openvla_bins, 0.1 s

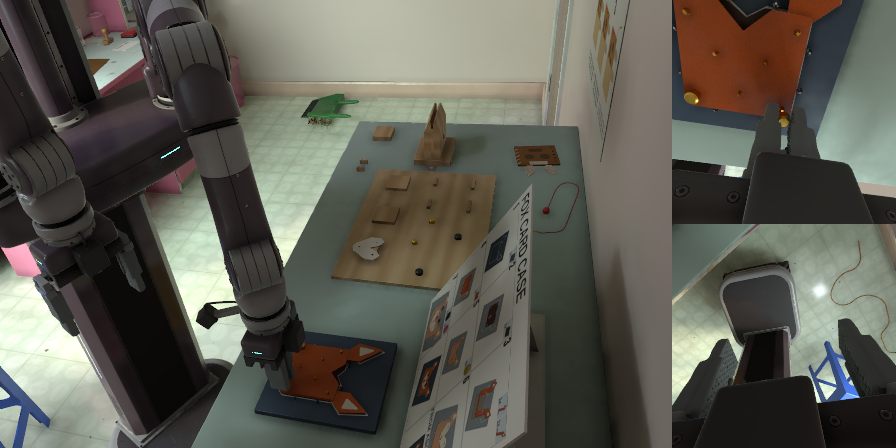R -322 108 808, 11 80 59, -65 50 -57, 94. L -82 233 892, 11 81 58, -27 59 -76, 11. Base. Camera 746, -11 -80 -59

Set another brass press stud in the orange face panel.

128 128 128 128 128 128 255 129 129 129 128 128 128 0 128 128 128
